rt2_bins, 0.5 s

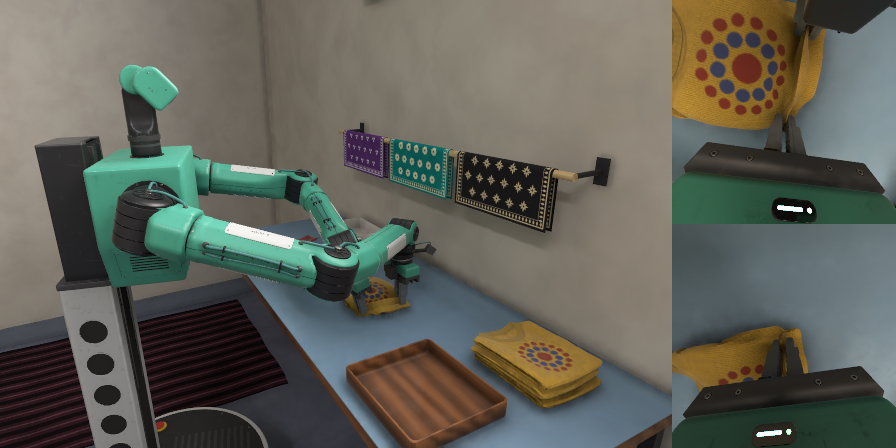R 701 -91 22, 0 1 -100, 25 -97 -1, 8. L 577 -115 20, 27 7 -96, 25 -97 -1, 6. Base. Camera 278 -1190 637, 20 93 -31, 98 -22 -3

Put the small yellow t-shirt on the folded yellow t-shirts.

0 128 130 139 140 128 128 237 127 129 138 128 128 128 239 128 128 128
